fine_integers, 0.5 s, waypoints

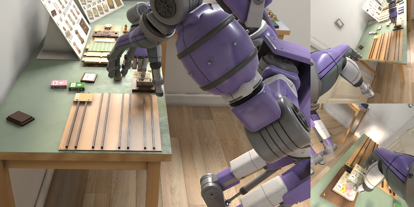R 414 -243 66, 1 2 -100, -7 100 2, 35, tips 15 11 124, 15 79 126, 6 43 71, -10 41 62. L 420 340 323, 0 -1 -100, -67 75 0, 96, tips 15 12 123, 21 -106 124, 4 -106 125, -13 -107 122. Base. Camera 417 1060 676, -4 -87 -49, -100 2 4
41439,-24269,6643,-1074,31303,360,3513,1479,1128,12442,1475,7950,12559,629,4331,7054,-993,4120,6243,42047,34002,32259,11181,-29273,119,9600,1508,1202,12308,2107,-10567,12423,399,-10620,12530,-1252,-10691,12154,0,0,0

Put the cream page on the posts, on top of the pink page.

40185,-27045,5043,-1087,31367,318,1950,1515,1449,12415,1572,7550,12559,630,4336,7061,-993,4122,6153,42067,33913,32252,11228,-29233,47,9600,1508,1202,12308,2107,-10566,12423,399,-10620,12530,-1252,-10691,12154,-15,-45,-1
